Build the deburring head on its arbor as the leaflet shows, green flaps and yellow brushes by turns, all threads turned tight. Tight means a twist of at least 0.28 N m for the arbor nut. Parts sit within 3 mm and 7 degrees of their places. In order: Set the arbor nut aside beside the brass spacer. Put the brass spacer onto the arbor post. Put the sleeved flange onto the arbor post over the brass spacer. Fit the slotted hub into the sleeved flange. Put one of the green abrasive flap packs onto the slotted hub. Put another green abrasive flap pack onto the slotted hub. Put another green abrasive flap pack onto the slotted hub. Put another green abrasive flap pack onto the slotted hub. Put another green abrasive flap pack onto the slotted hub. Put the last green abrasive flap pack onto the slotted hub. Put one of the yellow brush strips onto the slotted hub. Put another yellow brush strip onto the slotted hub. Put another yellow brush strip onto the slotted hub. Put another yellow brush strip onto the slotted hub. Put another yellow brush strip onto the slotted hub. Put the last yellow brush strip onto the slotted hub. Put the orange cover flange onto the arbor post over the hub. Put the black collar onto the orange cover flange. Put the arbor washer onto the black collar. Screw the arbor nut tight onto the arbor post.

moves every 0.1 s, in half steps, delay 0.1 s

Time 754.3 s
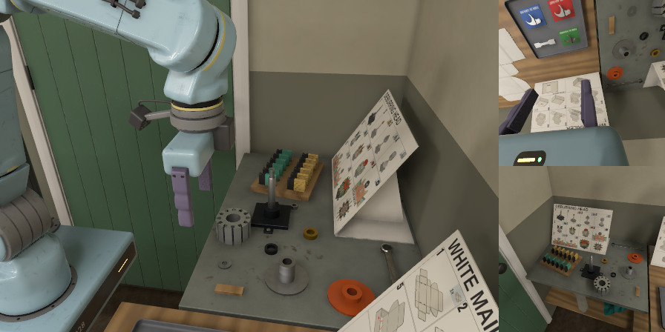C529 R488572361500600500517500599072e410507384

hold
B500500503
B501500511
B502500523
B502500534
B503500545
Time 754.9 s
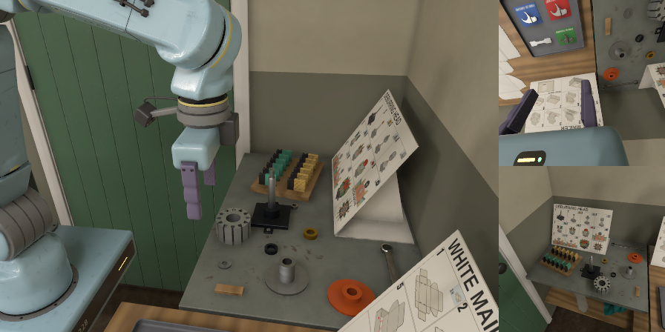C529 R490572366500600500512500599072e411507385

B503500554
B504499561
B505499568
B505500573
B505499577
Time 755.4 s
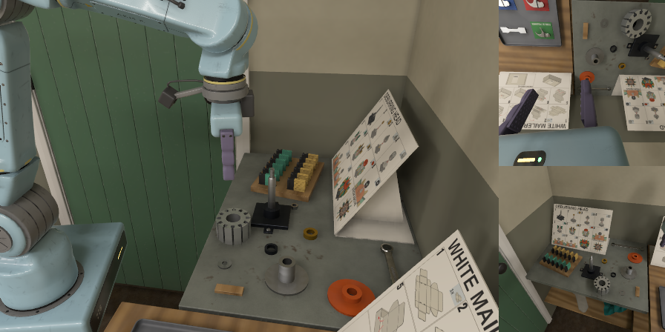C529 R495572392500600500490500600072e413507392

B504498578
B504498579
B504498577
B504498573
B504498568
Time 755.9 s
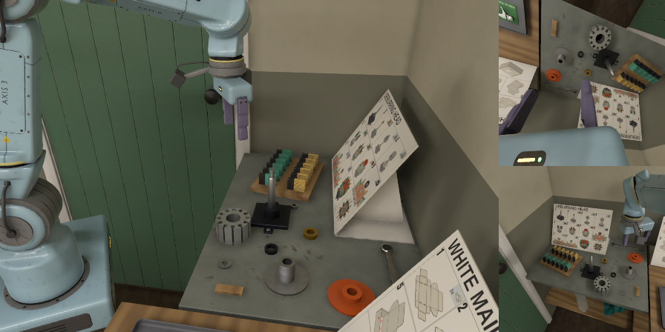C529 R492572426500600500462500592072e415507402

B503498562
B501499554
B500500546
B500500536
B500500525
